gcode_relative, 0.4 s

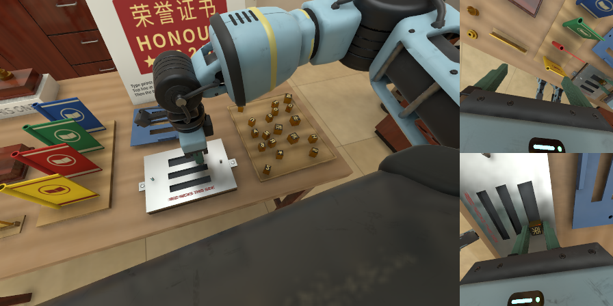R 454 -30 36, 0 0 -100, 100 -7 0, 29. L 450 350 233, 0 0 -100, 20 -98 0, 110. Base. Head -20 58. Camera 202 -24 421, 49 -18 -85, -35 -94 0

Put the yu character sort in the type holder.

T1 G91 G1 X0.0 Y-0.1 Z10.9
